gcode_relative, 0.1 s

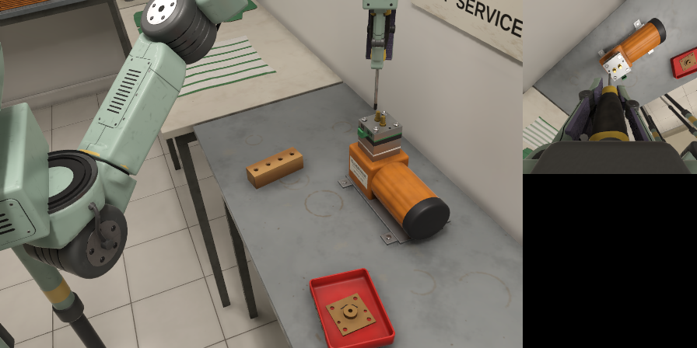R 780 92 283, 0 1 -100, -59 -80 -1, 24. Base. Camera 375 -552 665, 19 74 -64, 93 -34 -11

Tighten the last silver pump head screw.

G91 G1 X-5.7 Y-0.5 Z-0.2 A-0.2 B-0.1 C12.0 S0.0
